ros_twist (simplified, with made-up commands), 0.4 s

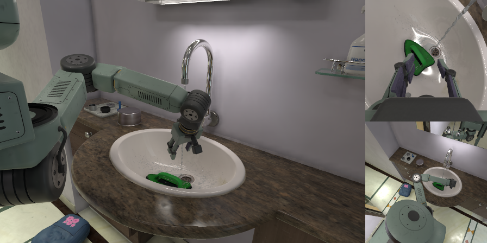R 690 29 886, 31 45 -83, 90 -41 12, 54. Base. Camera 138 -419 1269, 73 58 -36, 63 -77 4

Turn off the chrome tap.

twist: {linear: {x: 0.096, y: -0.036, z: 0.072}, angular: {x: 0.47, y: -0.12, z: -0.52}}
gripper: {position: 0.054}
cmd_vel: {linear: {x: 0.000, y: 0.000}, angular: {z: 0.000}}
